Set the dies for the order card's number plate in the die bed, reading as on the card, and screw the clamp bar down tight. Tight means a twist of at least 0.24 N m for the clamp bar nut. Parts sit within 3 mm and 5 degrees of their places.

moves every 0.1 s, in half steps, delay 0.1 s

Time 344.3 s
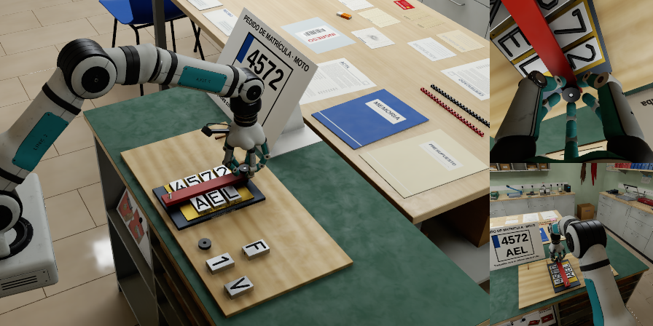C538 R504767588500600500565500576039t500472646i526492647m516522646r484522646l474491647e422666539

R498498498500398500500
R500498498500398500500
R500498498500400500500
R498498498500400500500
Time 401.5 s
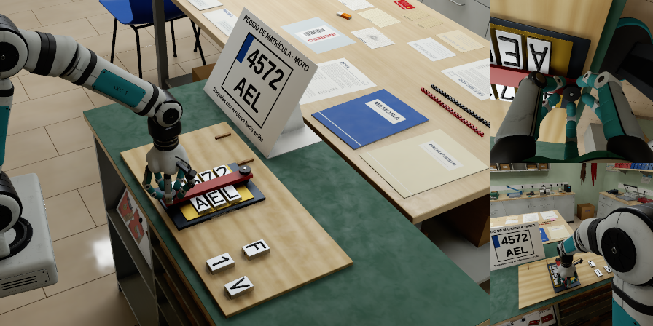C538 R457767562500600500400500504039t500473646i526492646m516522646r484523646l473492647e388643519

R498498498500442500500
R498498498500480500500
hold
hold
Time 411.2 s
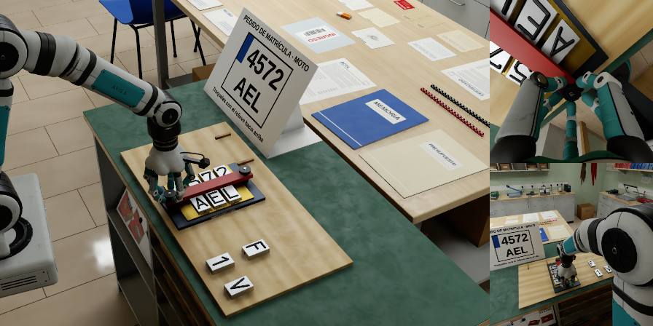C538 R457767562500600500405500469034t500476647i524492646m515520647r485520646l477492647e388643519

Rt500505500i496502500m497496500r503497500l505502500
R498500498500506500500t500500499i496502500m499499500r503497500
R498500498500542500500t500503498i498501499m498497498r502498499l504501498
R498500498500582500500t500507496i494502496m495493495r504494496l508502495
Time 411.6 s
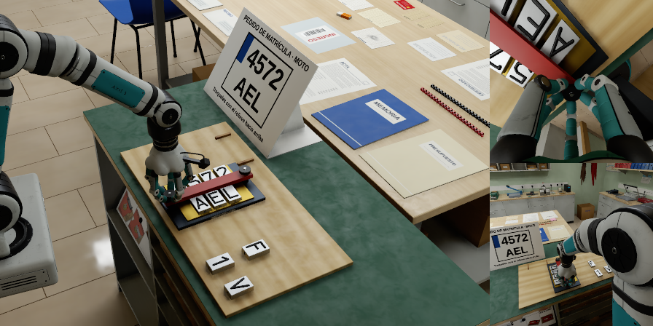C538 R457767562500600500404500471029t500478647i521493647m513518647r487518647l480494648e388643519

R499500496500598500500t500510495i490504494m492489493r505491494l512503493
R499498496500600500500t500510496
R498496498500602500500r505491495
R498496498500602500500
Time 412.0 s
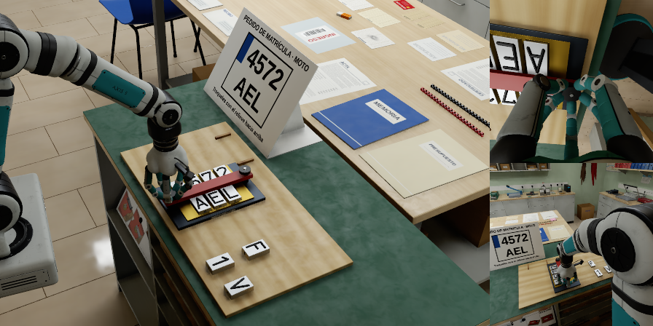C538 R457768562500600500412500547026t500479646i520493646m512517646r488517646l481494646e388643519

R498498498500602500500
R498498498500600500500
R498496498500600500500
R498496498500602498500
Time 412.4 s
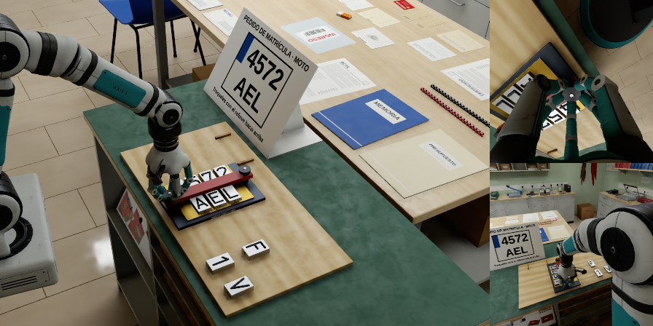C538 R457768562500600499461501592026t500479647i520494646m512517646r488517646l481494646e388643519

R498496498500602498500
R498496498502600500500
R498496498502602500500
R498496498500602500500
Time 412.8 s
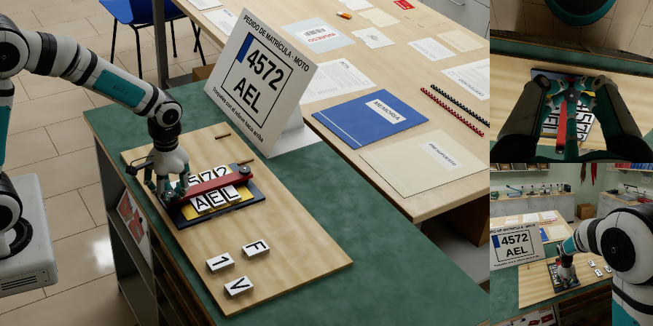C538 R457768562500600500546500589026t500479647i520494646m512517646r488517646l481494646e388643519

R498496500500600500500
R498496500500600500500
R498496498500602500500m495489494r504490495
R498496498500602498500
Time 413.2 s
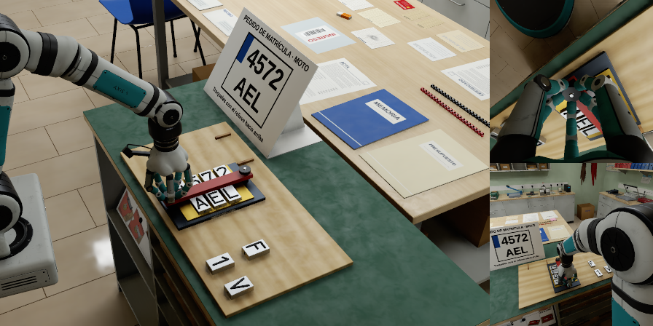C538 R457768562499600499595501531026t500479647i520494646m512517646r488517646l481494646e388643519

R498496500500602498500
R498496500502600500500
R500496498502600500500
R500496498500602498500
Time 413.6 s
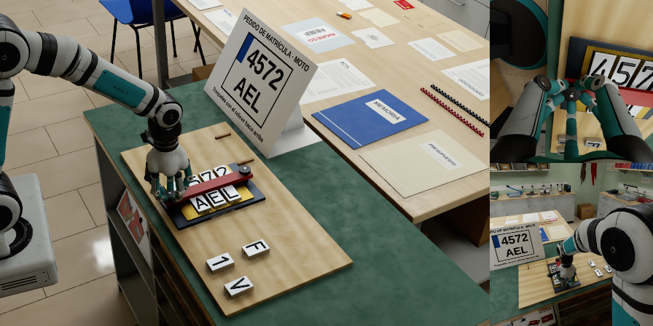C538 R457768562499600500590501455026t500479647i520494646m512517646r488517646l481494646e388643519

R498496500500602498500
R498496498500602500500
R500496498500602500500
R500496498500600500500
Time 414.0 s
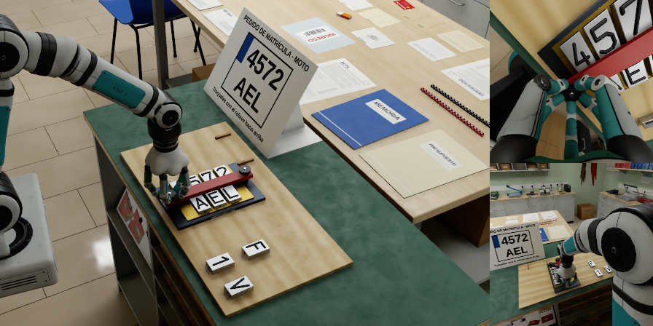C538 R457768562500600500541500409026t500479647i520494646m512517646r488517646l481494646e388643519

R498496498500600500500
R498496498500602498500
R498496498500602498500
R498496498500594500500
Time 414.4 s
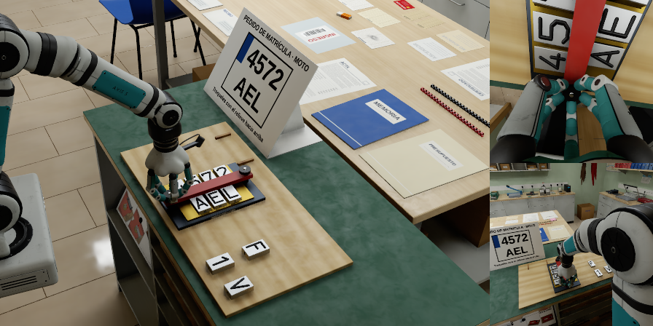C538 R457768562500600500456501410026t500479647i520494646m512517646r488517646l481494646e388643519

R500496498500558500500
hold
R498496498500502500500
hold
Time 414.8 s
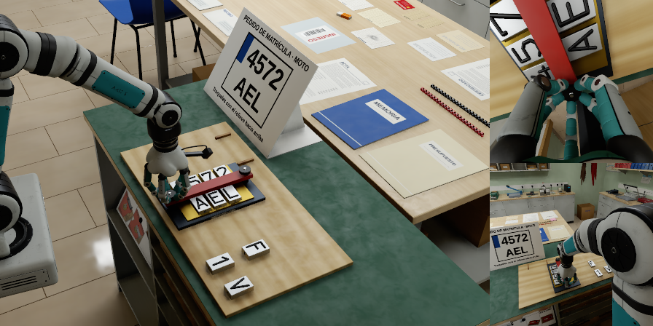C538 R457768562500600500428501431026t500479647i520494646m512517646r488517646l481494646e388643519

Rt500508496i493503497m496490495r503492496l509502495
Rt500507497i495502498m497492497r502493497l507501497
R498494498m497492496
hold
Rt500507496
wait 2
Rt500504498i497501498m498496498r501497498l504501498
R498492498t500500501i499500500m500500501r501500500l500501500
Ri501500500m500501500r500501500l499500500
Rt500499500m500500499r499501500
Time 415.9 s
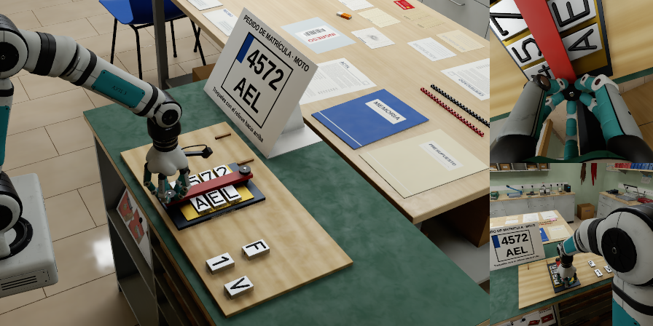C538 R457767562500600500428500431029t500477648i522493647m514519647r487518646l480493647e387643519

Ri501500500m501500499l499499500
Rt500499499i501500500m501501500r499501500l499499500
Rt500495500i504498500m503504500r497504500l495498500
Rt500495500i505498500l494498500
Ri503499500l495499500
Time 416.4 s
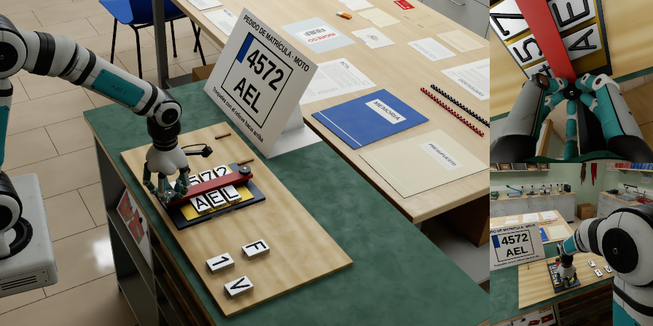C538 R457767562500600500428500431035t500474647i524492646m515521647r485520646l477492647e387643519

hold
hold
hold
R499498496500480500500
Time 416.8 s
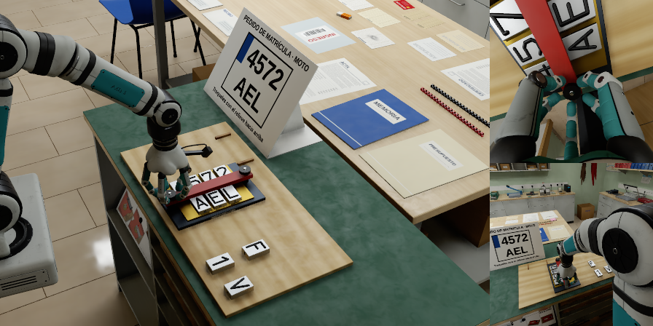C538 R457767562500600500428500431040t500472647i526492647m517523647r484522646l473491647e387643519

R501498496500440500500
R500498498500414500500
R498498498500408500500
R498498498500408500500
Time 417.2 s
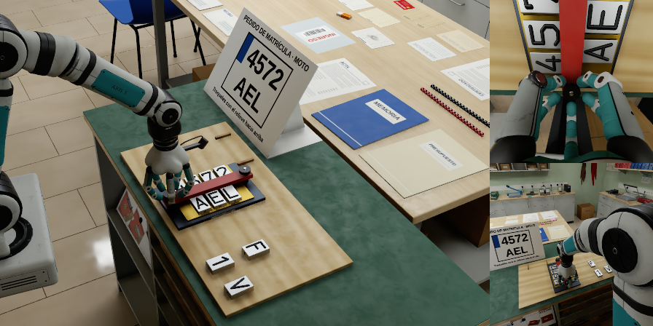C538 R457767562500600500476500403040t500472647i526492647m517523647r484522646l473491647e387643519

R498498498500406500500
R498498498502406500500
R500498498502408500500
R500498498500408500500
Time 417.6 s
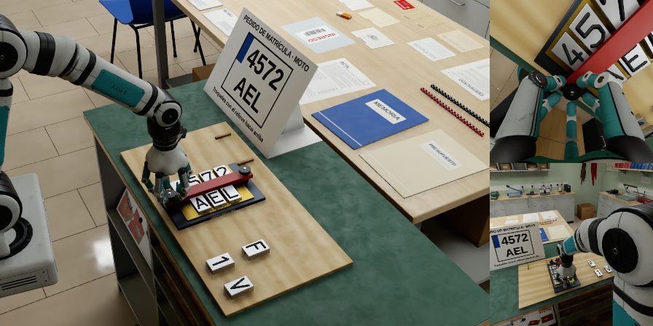C538 R457767562500600501546501411040t500472647i526492647m517523647r484522646l473491647e387643519

R498498498500406500500
R498498498500406500500
R499498496500406500500
R498498498500406500500
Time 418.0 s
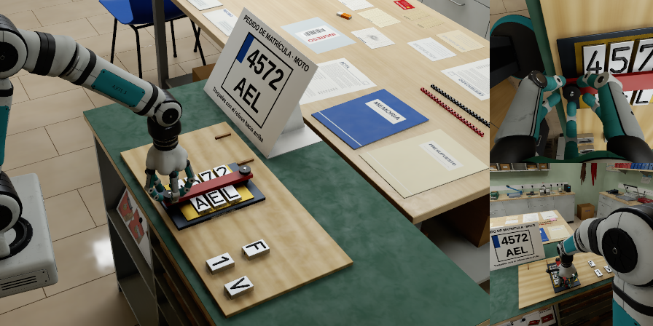C538 R457767562500600500590500456040t500472647i526492647m517523647r484522646l473491647e387643519

R500498498500408500500
R500498498500408500500
R498498498500406500500
R498498498500406500500
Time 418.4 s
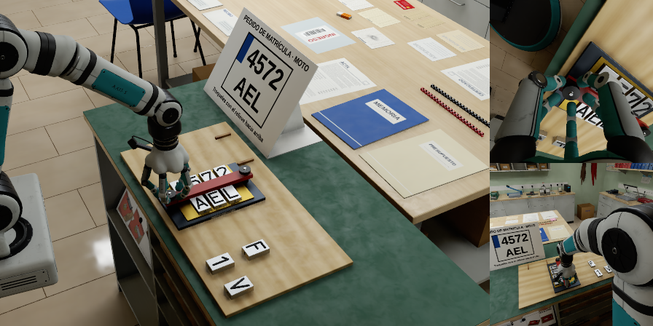C538 R457767562500600500594500535040t500472647i526492647m517523647r484522646l473491647e387643519

R498498498500408500500
R498500498500408500500
R498500498500406500500
R500498498500428500500
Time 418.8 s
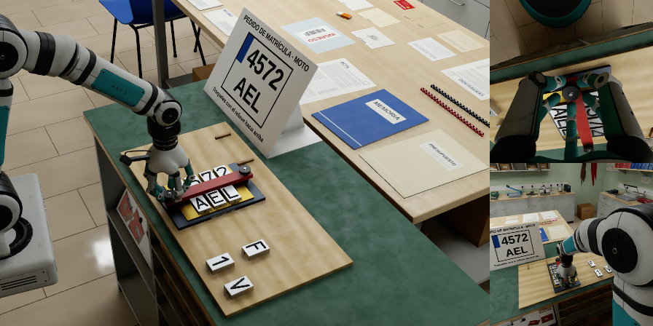C538 R456767562500600500548500588040t500472647i526492647m517523647r484522646l473491647e387643519

R501498496500466500500
hold
R498498498
hold
hold
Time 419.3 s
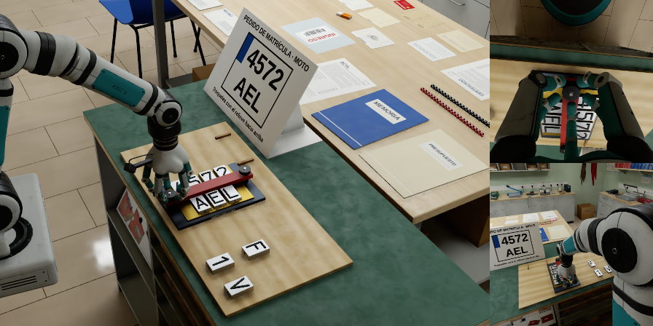C538 R457767562500600499534501594040t500472647i526492647m517523647r484522646l473491647e388643519

hold
R498500498
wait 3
R501500496t500505499i497501500m498497500r501498500l504501500
R501502496t500506499i495501500m496494500r503495500l505502500
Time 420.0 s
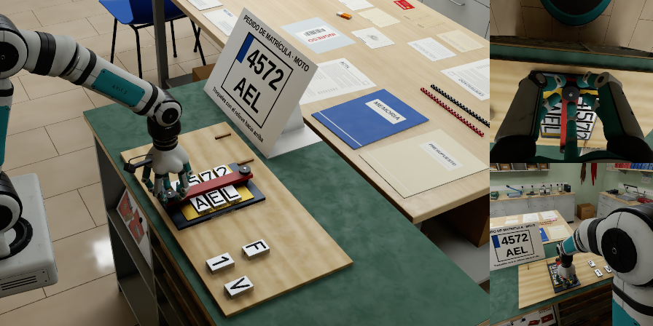C538 R457767562500600499534501594039t500473647i526492647m516523647r484522646l474492647e388643519

R501502496t500506500m497496500r505492500l505502500
Rt500504500i495501500m497496500r503496500l505502500
Rt500504500i495502500m497496500r503496500l505502500
R498498498500506500500t500504498i493502497m496494497r504494497l507502497
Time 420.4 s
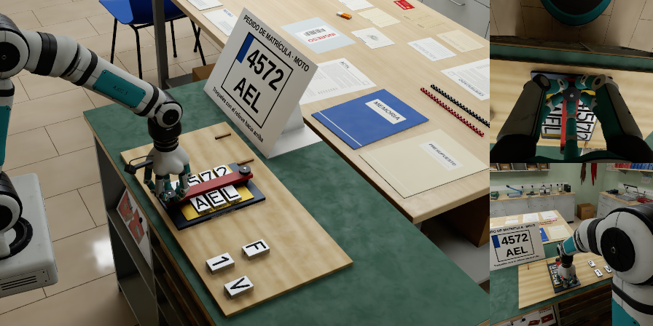C538 R457768562500600499534500594028t500478647i522493647m513518647r487518647l479494647e388643519

R498500498500540500500t500513492i481506488m488484488r512483488l519506488
R498500498500576500500t500521486i470510478m482475478r519474478l530509478
R498498498500592500500t500522486i469511477m481474477r520474476l531509477
R498496498500594500500m481475478r520474477
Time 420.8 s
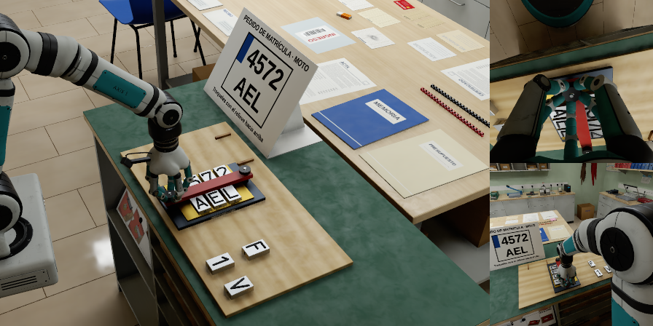C538 R457768562500600499574501567023t500481645i520492646m512516645r488516646l481495646e388643519

R498496498500594500500m480475478l531507478
R498496498500594498500i470512478
R498496498500594498500
R500496498502594500500
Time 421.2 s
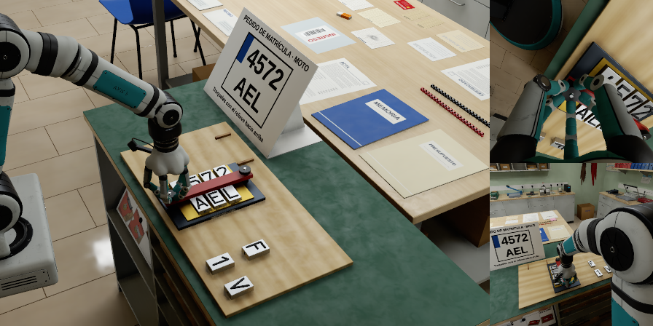C538 R457768562500600499600500501023t500481645i519492646m512516646r488515646l481495646e388643519

R500496498502594500500
R500496498500594500500
R500496498500594500500
R500496498500594498500i470513477m480476478l531506477
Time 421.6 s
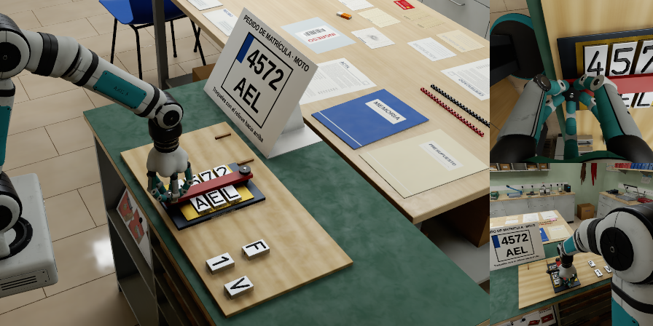C538 R457768562499600500576501435023t500480645i519492646m512516645r488515646l481495646e389643519

R500496498500594498500
R500496498500592500500
R500496498500572500500
R500496498500550500500
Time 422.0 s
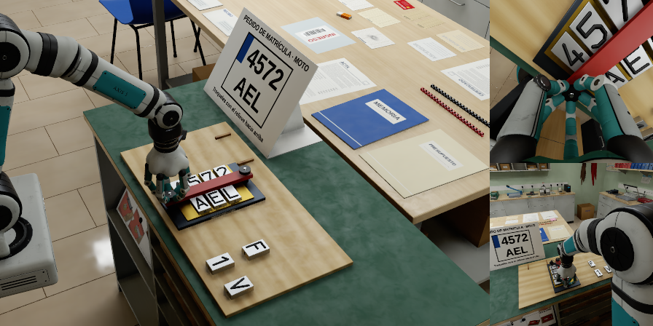C538 R457768562499600500520500402023t500481645i520493646m512516645r488515646l481495646e388643519

R498496498500540500500
R500496498500538498500
R501496496500538498500
R501494496500540500500m479476478l532504478
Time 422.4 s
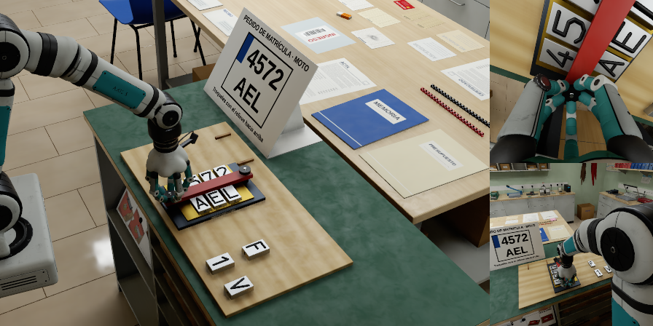C538 R457768562500600500490500400023t500480645i520493646m513515645r489516646l481496645e388643519

R500494498500540500500
R500496498500538500500
R501496496500540500500m477478478l532502478
R501494496500540500500
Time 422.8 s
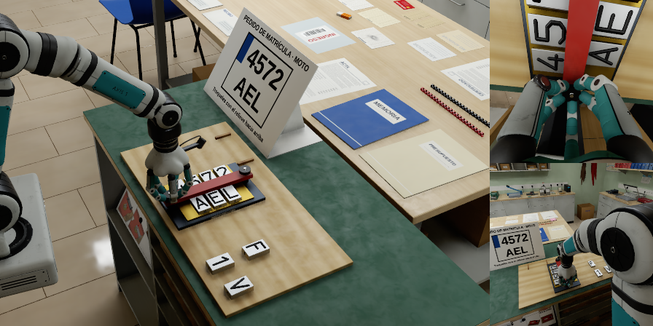C538 R457768562500600500462500408023t500480645i520493646m514514645r490516645l481496645e388643519

R501494496500540500500i470513478m476479478r517473478l532500478
R501496496500540500500
R501496496500540498500i471515478m474480478r515473478l533499478
R501494496500538498500l533497478
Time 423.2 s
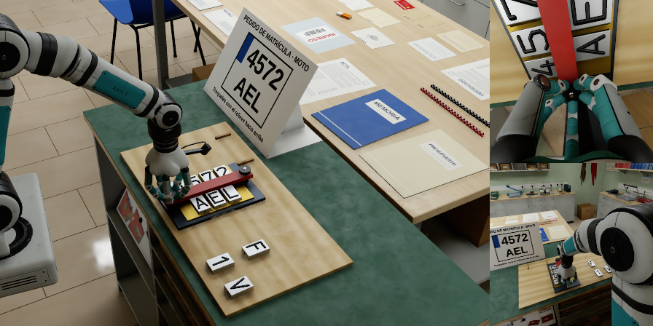C538 R457768562500600500437500423023t500480645i519492646m515514645r491517645l481497645e388643519

R501494496500526500500
Rm472481477r514472478l533495477
hold
hold
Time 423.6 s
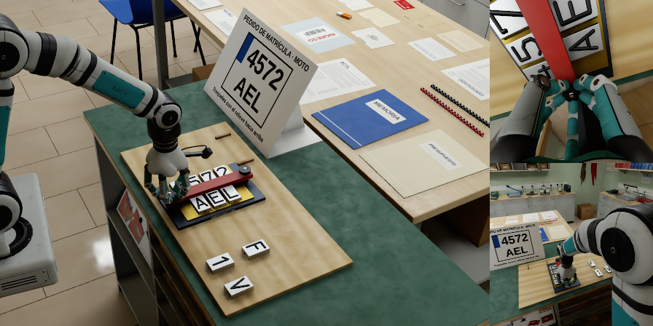C538 R457768562500600500429500429023t500480645i519492646m515514645r492517645l481497645e388643519

R498498498500500500500i471516477m471482477r512471478l534494477
hold
hold
Ri472517477m470483477r512471478l534494477
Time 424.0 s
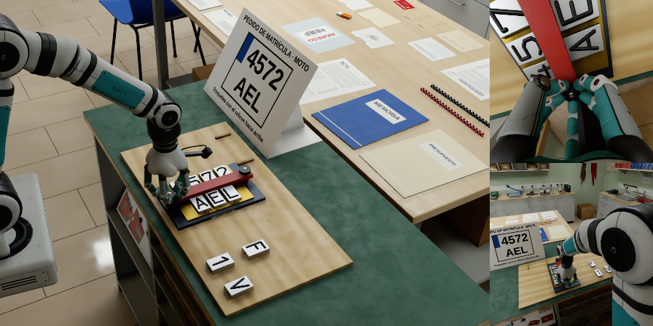C538 R457768562500600500430500428023t500480645i520493646m515514645r491517645l481495645e388643519

Rt500514492i481509488m481486486r509482488l522501487
Rt500502499i497501499m497497499r502496499l500507500
Rt500499500i501498501m501500500r501500500l495507502
Rt500499500r500499499l495506501
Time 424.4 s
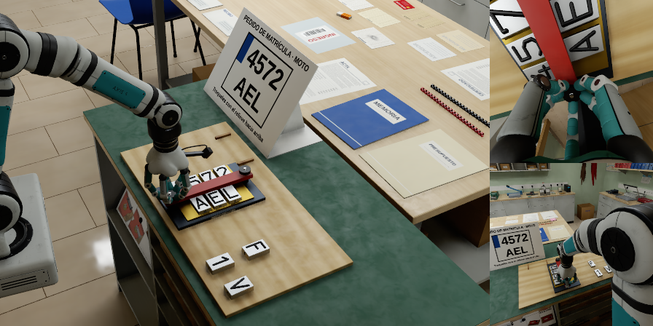C538 R457768562500600500430500429027t500479646i521493646m516515646r491519646l484487645e388643519

Rt500499500i500499500m500500499r500499499
Ri501500499m500501499r499500499l498503500
Rt500496499i504499499m501503499r497502499l495502500
Rm501504499l494503500
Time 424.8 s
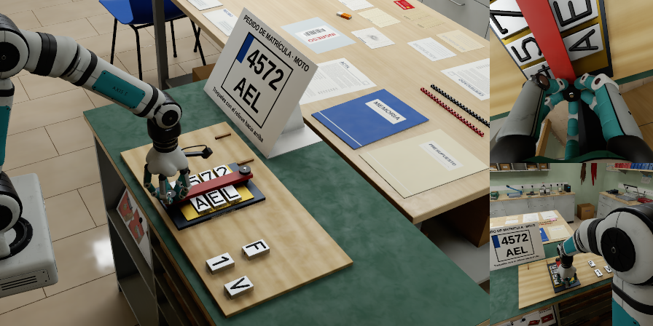C538 R457768562500600500429500429030t500477646i522492646m517516645r490520645l479492646e388643519

Rm501503500r498502500l495503500
Rt500498501i502500501m500503501r497502501l497500501
Rm499503501r497502501l498498501
Rt500499501i501500501m499503501r497501501
Rt500499501r498501501
Rm500502501r498500501
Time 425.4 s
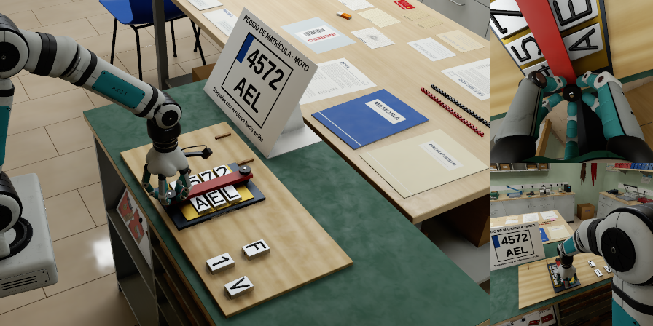C538 R456768562500600500429500429038t500473646i526491646m517521646r485522646l474492646e388643519

hold
R500492498t500497500i503499500m501503500r497502500l497498500
R501476496500502500500t500493500i506498500m503506500r496505500l494497500
R504460493500500498500t500490500i509497500m505508500r494508500l491497500
R507450485501494496500t500489500i511497500m507509500r494509500l489497500
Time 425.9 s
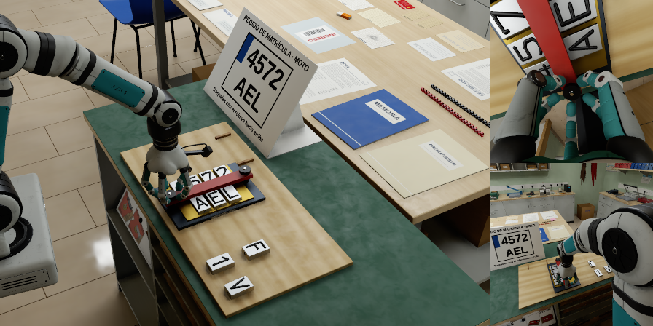C538 R457765562500600500429500430047t500468647i530490646m518525646r481525647l470490646e385642517

R516446471500484490500t500489500i511497500m507509500r493510500l489497500
R534448441500466480500t500490500i511497500m507509500r494509500l489496500
R551454418498452471500
R557462407492446466500
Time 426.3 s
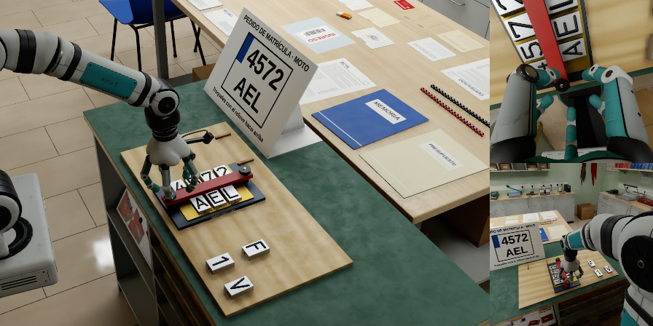C538 R463754553512599502444508418074t500454647i542486647m526536647r474536647l458486646e376640511

R560470404489444463500
R562474400485444462500
R560476404481448464500
R554480413480454466500
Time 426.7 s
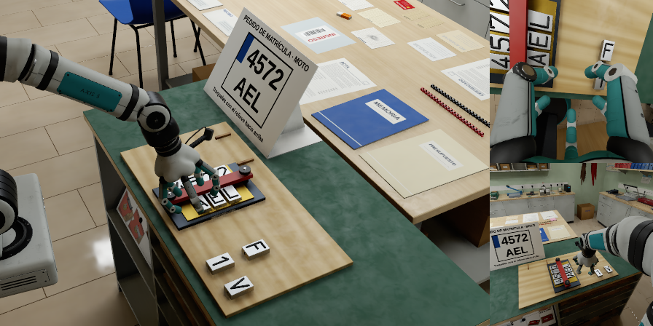C538 R476748534534594504481511403079t500453647i545485647m528538647r472538647l455485646e369640507

R545486427481462472500
R532490449484474478500
R520494469491484486500
hold
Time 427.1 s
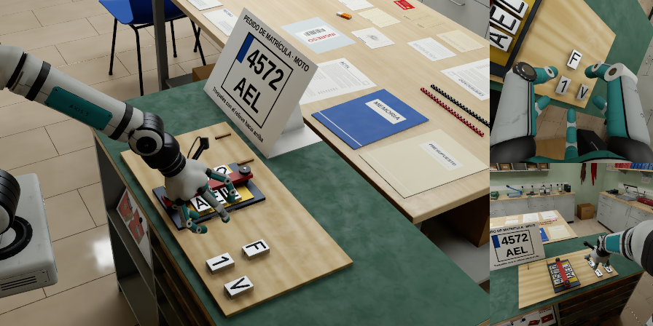C538 R487744518553585505512498401079t500453647i545485647m528538647r472538647l455485646e366640507

R501500494
hold
hold
hold
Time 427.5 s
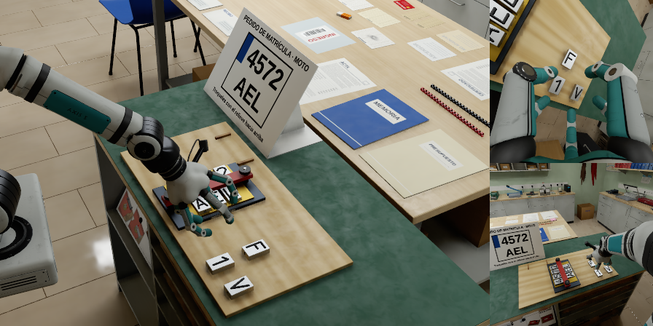C538 R488744517554584505514497401079t500453647i545485647m528538647r472538647l455485646e366640507

hold
R500500500
hold
hold
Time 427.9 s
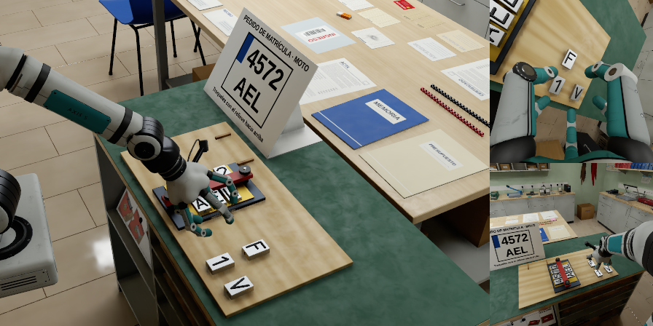C538 R488744518554584505514497401079t500453647i545485647m528538647r472538647l455485646e366640507

hold
hold
hold
hold
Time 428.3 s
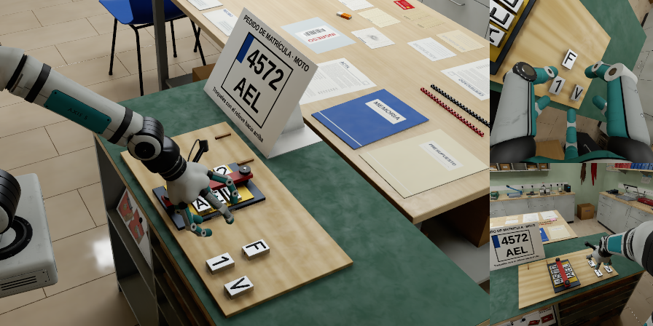C538 R488744518554584505514497401079t500453647i545485647m528538647r472538647l455485646e366640507

done
